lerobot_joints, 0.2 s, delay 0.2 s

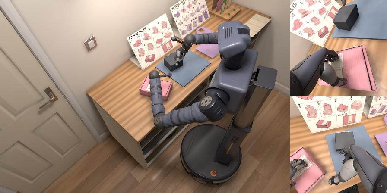R joints 27 54 -29 133 50 -101 123, 438 -226 1012, 12 56 -82, 44 -77 -46, 62, tips 15 -6 124, 15 99 126, 6 44 74, -10 40 66, -22 39 59. L joints 48 14 -61 90 49 -73 -1, 510 -46 912, -5 11 -99, -48 87 12, 72, tips 15 -3 124, 21 -90 125, 4 -92 126, -13 -91 121, -27 -92 108. Torso joints 769. Base. Camera 29 816 2184, 33 -47 -82, -89 -45 -11
{"right_j1.pos": 27.5, "right_j2.pos": 54.1, "right_j3.pos": -28.8, "right_j4.pos": 132.9, "right_j5.pos": 50.1, "right_j6.pos": -101.3, "right_j7.pos": 122.5, "right_grip.pos": 65, "right_thumb_x.pos": 14.7, "right_thumb_y.pos": -5.8, "right_thumb_z.pos": 124.2, "right_index_x.pos": 15.0, "right_index_y.pos": 99.3, "right_index_z.pos": 125.7, "right_middle_x.pos": 6.4, "right_middle_y.pos": 43.6, "right_middle_z.pos": 74.3, "right_ring_x.pos": -10.2, "right_ring_y.pos": 40.1, "right_ring_z.pos": 66.2, "right_little_x.pos": -21.6, "right_little_y.pos": 39.0, "right_little_z.pos": 59.3, "left_j1.pos": 48.3, "left_j2.pos": 14.1, "left_j3.pos": -60.7, "left_j4.pos": 90.1, "left_j5.pos": 48.7, "left_j6.pos": -72.9, "left_j7.pos": -0.8, "left_grip.pos": 75, "left_thumb_x.pos": 14.9, "left_thumb_y.pos": -3.4, "left_thumb_z.pos": 124.3, "left_index_x.pos": 20.8, "left_index_y.pos": -90.1, "left_index_z.pos": 125.1, "left_middle_x.pos": 4.0, "left_middle_y.pos": -91.7, "left_middle_z.pos": 125.7, "left_ring_x.pos": -12.5, "left_ring_y.pos": -91.1, "left_ring_z.pos": 121.2, "left_little_x.pos": -27.3, "left_little_y.pos": -92.3, "left_little_z.pos": 107.8, "t1.pos": 769.1, "forward.pos": 0.0, "left.pos": 0.0, "turn_left.pos": 0.0}

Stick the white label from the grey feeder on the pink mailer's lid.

{"right_j1.pos": 27.7, "right_j2.pos": 54.0, "right_j3.pos": -28.8, "right_j4.pos": 132.9, "right_j5.pos": 50.1, "right_j6.pos": -101.5, "right_j7.pos": 122.6, "right_grip.pos": 65, "right_thumb_x.pos": 14.9, "right_thumb_y.pos": -5.7, "right_thumb_z.pos": 124.8, "right_index_x.pos": 15.1, "right_index_y.pos": 99.2, "right_index_z.pos": 125.8, "right_middle_x.pos": 6.3, "right_middle_y.pos": 43.6, "right_middle_z.pos": 74.0, "right_ring_x.pos": -10.2, "right_ring_y.pos": 40.1, "right_ring_z.pos": 66.3, "right_little_x.pos": -21.3, "right_little_y.pos": 39.0, "right_little_z.pos": 59.0, "left_j1.pos": 51.8, "left_j2.pos": 21.2, "left_j3.pos": -56.9, "left_j4.pos": 99.6, "left_j5.pos": 55.3, "left_j6.pos": -79.6, "left_j7.pos": 0.8, "left_grip.pos": 95, "left_thumb_x.pos": 14.9, "left_thumb_y.pos": 6.5, "left_thumb_z.pos": 124.3, "left_index_x.pos": 20.8, "left_index_y.pos": -99.9, "left_index_z.pos": 125.1, "left_middle_x.pos": 4.0, "left_middle_y.pos": -100.5, "left_middle_z.pos": 125.0, "left_ring_x.pos": -12.6, "left_ring_y.pos": -100.9, "left_ring_z.pos": 121.4, "left_little_x.pos": -28.2, "left_little_y.pos": -100.2, "left_little_z.pos": 104.8, "t1.pos": 768.6, "forward.pos": 0.0, "left.pos": 0.0, "turn_left.pos": 0.0}
